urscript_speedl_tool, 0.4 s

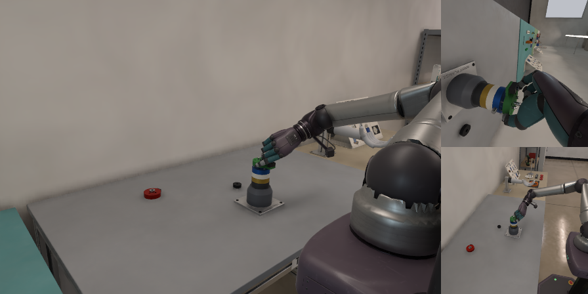R 144 349 972, -67 63 38, -49 1 -87, 35, tips 16 12 124, 15 79 125, 6 45 63, -10 43 56, -22 42 51. Base. Camera 500, 1 30 95, 100 -3 0

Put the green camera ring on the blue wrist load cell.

speedl(in_tool([0.015, 0.000, 0.013, -0.01, 0.00, -0.01]), a=5)
rq_move(202)
set_thumb([0.000, 0.000, 0.000])
set_index([0.000, 0.000, 0.000])
set_middle([0.000, 0.000, 0.000])
set_ring([0.000, 0.000, 0.000])
set_little([0.000, 0.000, 0.000])
set_base([0.000, 0.000, 0.000])
